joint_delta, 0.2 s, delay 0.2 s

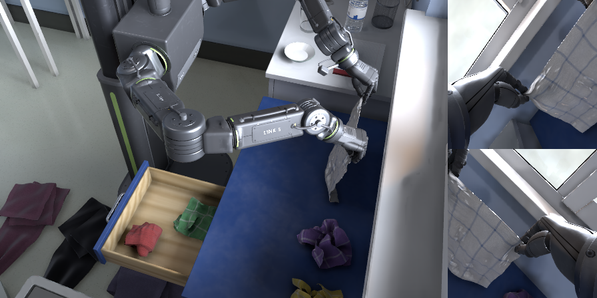R joints 107 47 -107 85 82 -41 33, 666 -206 326, 16 13 -98, 95 24 19, 0, tips 13 34 105, 15 42 105, 5 40 107, -11 38 103, -23 40 91. L joints 109 15 -111 78 67 -53 61, 667 6 327, 20 4 -98, -95 24 -19, 0, tips 13 -37 104, 21 -42 106, 2 -38 106, -10 -38 102, -23 -40 92. Torso joints 565. Base. Camera 606 -992 1217, -23 60 -77, 95 32 -3

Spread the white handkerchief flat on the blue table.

R531517529517513476492500t502523490i501488495m500491496r500501500l501500500 L544512515524507479499500t502481491i495513495m502506497r500500500l500500500 B500500500
